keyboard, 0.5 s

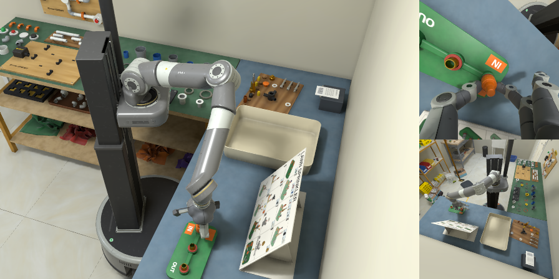R -35 1353 889, -2 99 12, -19 -12 97, 24, tips 0 -26 175, 30 102 174, 0 22 178, -30 98 176. Base. Camera 1413, 0 71 70, 100 0 0

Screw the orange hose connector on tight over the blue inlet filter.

> thumb 0 -19 6 index 0 -5 4 middle 0 27 11 B 0 0 -0.1
